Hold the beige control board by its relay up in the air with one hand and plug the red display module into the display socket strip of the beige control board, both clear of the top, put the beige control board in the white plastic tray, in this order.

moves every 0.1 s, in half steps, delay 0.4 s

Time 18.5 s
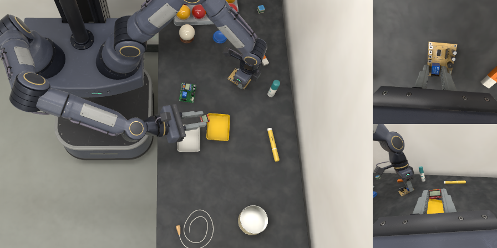C569 R521810373593526526527501404027e396767376 L562848424500600500558500582024e510734445

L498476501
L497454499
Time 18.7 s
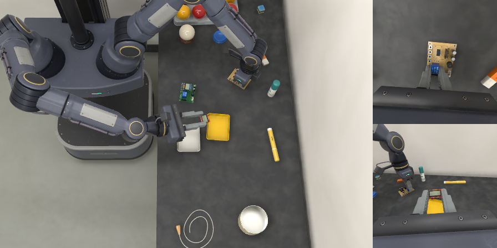C569 R521810373593526526527501404027e396767376 L562848424500600500558500582015e510734445

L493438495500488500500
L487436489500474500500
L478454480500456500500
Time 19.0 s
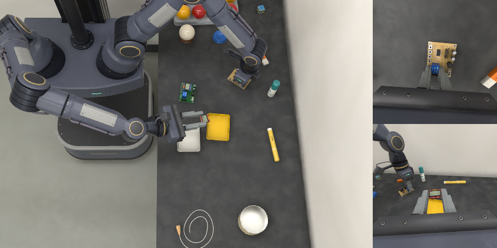C569 R521810373593526526527501404027e396767376 L561848424499600500558500582015e510734445

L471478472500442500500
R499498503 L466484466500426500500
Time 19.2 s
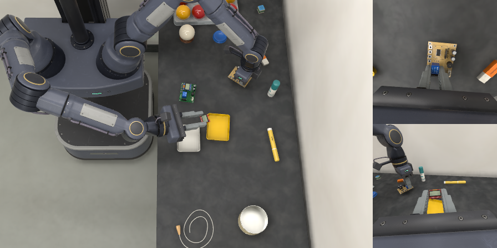C569 R521810373593526526527501404027e396767376 L561844423500600500558500582015e507732445

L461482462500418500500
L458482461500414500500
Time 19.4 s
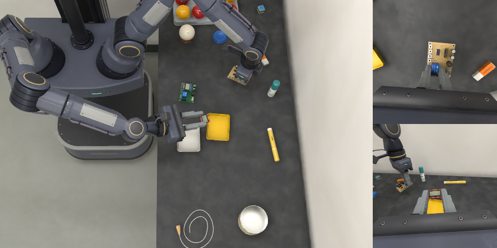C569 R521810373593526526527501404027e396767376 L560836422500600500546500589016e503729445

L460482460500412500500
L459484458500412500500
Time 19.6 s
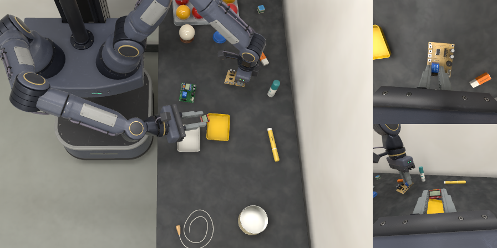C569 R521810373593526526527501404027e396767376 L557834419500600500530500595015e500728444

L457482458500410500500
L458482459500412500500
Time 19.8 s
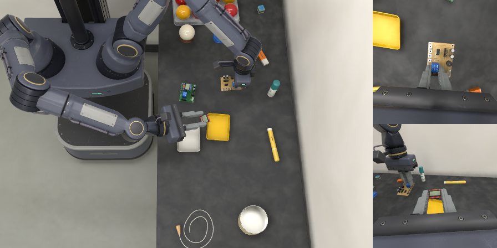C569 R521810373593526526527501404027e396767376 L552832414500600500491500600015e497727443

L459482458500410500500
L459482458500410500500
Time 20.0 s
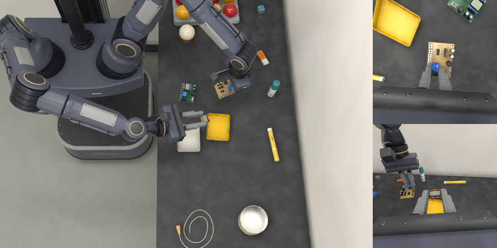C569 R521810373593526526527501404027e396767376 L548830409500600501460499591015e495726443

L458482461500414500500
L462484464500418500500
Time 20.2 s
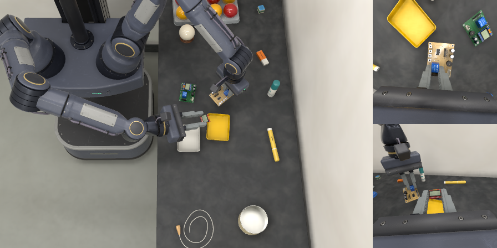C569 R521810373593526526527501404027e396767376 L544829404500600501432499574015e493725443

L466486466500426500500
L467486468500438500500
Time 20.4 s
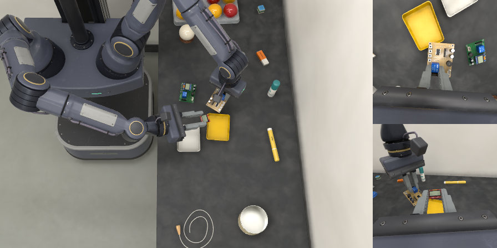C569 R521810373593526526527501404027e396767376 L539827400500600501412499547015e492724443

L467486472499454498500
L456486469497472499500
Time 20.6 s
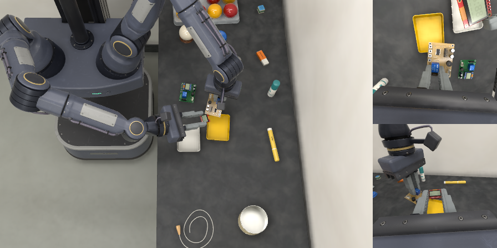C569 R521810373593526526527501404027e396767376 L535825395499600501402499518015e491724444

L447484465498488501500
L458482473500496500500
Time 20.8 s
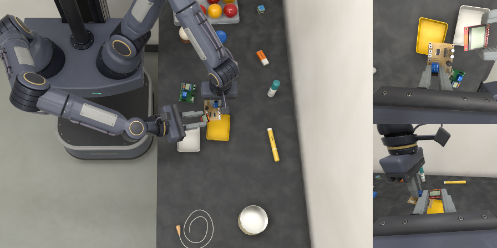C569 R521810373593526526527501404027e396767376 L532824392499600501400499491015e491724443

L475482484
L492482493
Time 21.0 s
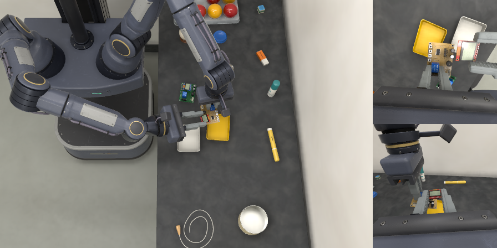C569 R521810373593526526527501404027e396767376 L528823388500600501403500476015e490724444

L497482499
L498486501
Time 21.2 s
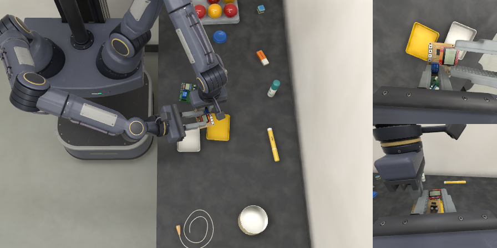C569 R521810373593526526527501404027e396767376 L522821384499600500404499474015e490723444

hold
hold
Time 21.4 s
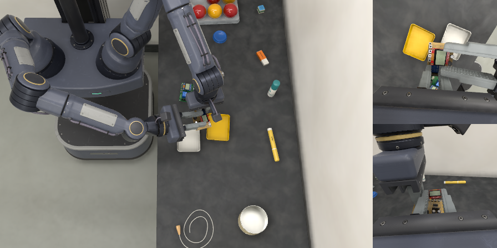C569 R521810373593526526527501404027e396767376 L521819383500600500404500473015e489723444

hold
hold
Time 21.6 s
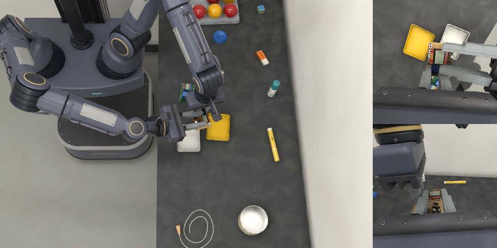C569 R521810373593526526527501404027e396767376 L521818383500600500404500473015e489723445

R496500502
R496504502502502499500
R496506500
R496506500502500499500
R496504500503500501500
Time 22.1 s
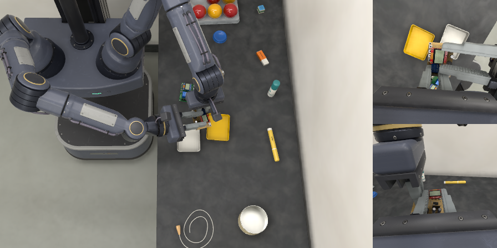C569 R521810373593526526527501404027e396767376 L521818383500600500404500473015e489723445

R496504502503502501500
R496504502
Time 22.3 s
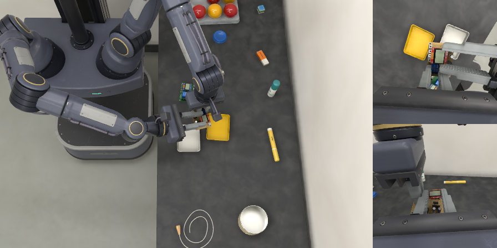C569 R521811373593526526526501404027e395768375 L521818383500600500404500473015e489723445

R498506501
R498506501
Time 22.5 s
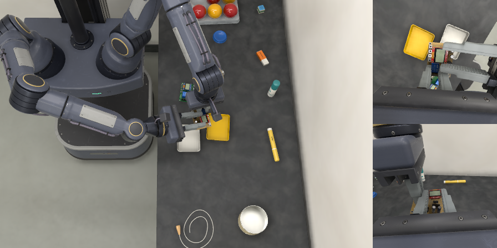C569 R521812373593525526526502404027e395768375 L521818383500600500404500473015e489723445

R498504501
R496504502
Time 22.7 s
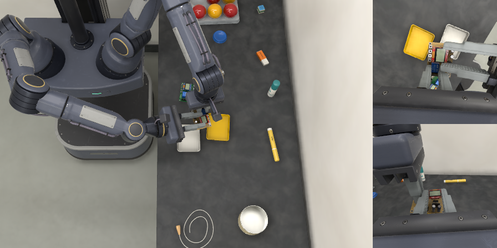C569 R521812373593525526526503403027e395769375 L521818383500600500404500473015e489723445

R497506504
R497510504
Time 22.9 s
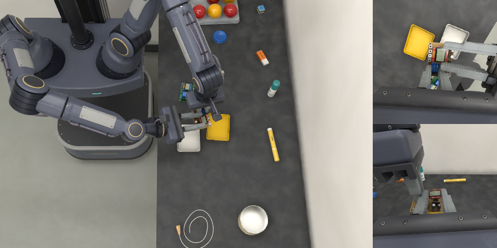C569 R521813373593525525525503403027e395769374 L521818383500600500404500473015e489723445

R496508502
R496508502
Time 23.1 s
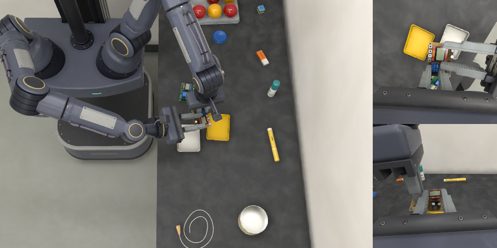C569 R521814373593525525525503403027e395770374 L521818383500600500404500473015e489723445

R496508502
R496510502
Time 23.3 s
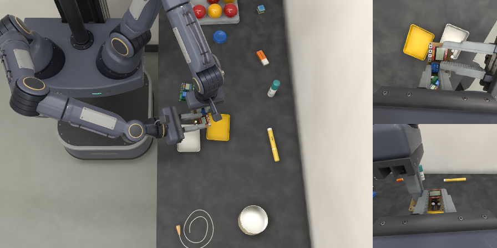C569 R521814373593525525525503403027e395770374 L521818383499600501404499473015e489723445

R496510502
R496512502
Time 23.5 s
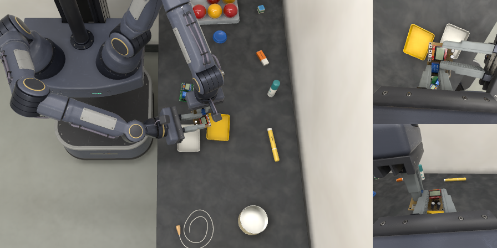C569 R521815373594525525525503403027e395771373 L521818383499600501404500474015e489723445

R496512502
hold
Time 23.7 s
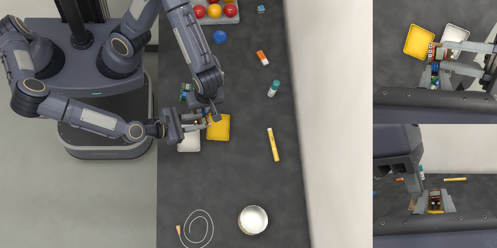C569 R521815373594524526526503403027e395771373 L521818383500600501404500474015e489723444

hold
hold
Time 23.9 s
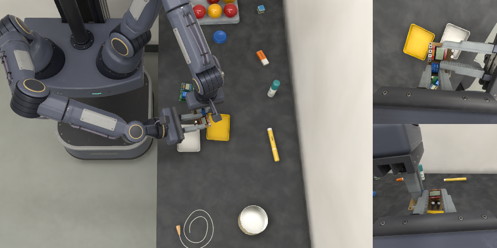C569 R521816373594524526526503403027e395772373 L521818383500600501404500474015e489723444

hold
hold
